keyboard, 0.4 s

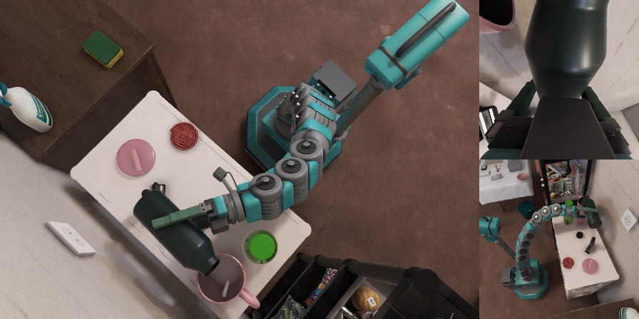R -159 832 30, -95 -10 -31, 2 -97 25, 75. Camera 1974, 0 98 21, 100 0 0

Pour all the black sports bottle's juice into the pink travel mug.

> d1 r4 i2 j2 x5
